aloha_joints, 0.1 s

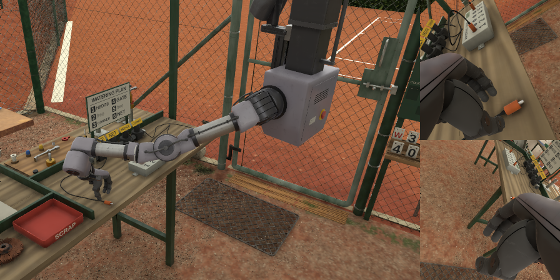R joints 24 66 71 99 -107 -84, 398 -597 163, -4 1 -100, 21 98 1, 33, tips 15 23 124, 23 71 125, 5 70 125, -11 40 66, -27 38 59. L joints 47 44 34 64 -100 -99, 478 586 45, -3 -2 -100, -37 93 -1, 33, tips 15 -23 125, 23 -71 126, 5 -71 125, -11 -40 66, -27 -37 59. Torso joints 474. Base. Camera -516 1220 893, 54 -71 -46, -77 -63 7
[0.823, 0.766, 0.598, 1.126, -1.744, -1.730, 0.34, 0.015, -0.023, 0.125, 0.023, -0.071, 0.126, 0.005, -0.071, 0.125, -0.011, -0.040, 0.066, -0.027, -0.037, 0.059, 0.412, 1.152, 1.239, 1.727, -1.870, -1.466, 0.34, 0.015, 0.023, 0.124, 0.023, 0.071, 0.125, 0.005, 0.070, 0.125, -0.011, 0.040, 0.066, -0.027, 0.038, 0.059, 0.474, 0.000, 0.000, 0.000]

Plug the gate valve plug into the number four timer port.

[0.805, 0.765, 0.615, 1.130, -1.740, -1.727, 0.34, 0.015, -0.024, 0.125, 0.023, -0.070, 0.126, 0.005, -0.071, 0.125, -0.012, -0.040, 0.065, -0.027, -0.037, 0.059, 0.411, 1.152, 1.239, 1.728, -1.870, -1.465, 0.34, 0.015, 0.023, 0.124, 0.022, 0.071, 0.125, 0.005, 0.070, 0.125, -0.012, 0.040, 0.065, -0.027, 0.038, 0.059, 0.474, 0.000, 0.000, 0.000]
